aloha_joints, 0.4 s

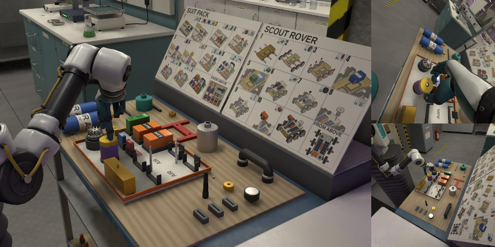R joints 7 8 119 32 -95 -33, 425 -189 89, 1 -1 -100, 71 71 -1, 58, tips 15 10 125, 24 83 126, 6 83 125, -10 41 65, -21 39 59. Torso joints 445. Base. Camera -321 -795 535, 81 41 -42, 45 -89 0
[0.116, 0.148, 2.072, 0.564, -1.651, -0.569, 0.60, 0.015, 0.010, 0.125, 0.024, 0.083, 0.126, 0.006, 0.083, 0.125, -0.010, 0.041, 0.065, -0.021, 0.039, 0.059, 0.445, 0.000, 0.000, 0.000]

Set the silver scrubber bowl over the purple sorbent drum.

[0.134, 0.178, 2.048, 0.583, -1.634, -0.544, 0.72, 0.015, 0.004, 0.125, 0.023, 0.089, 0.126, 0.006, 0.090, 0.125, -0.010, 0.040, 0.065, -0.021, 0.039, 0.060, 0.445, 0.000, 0.000, 0.000]
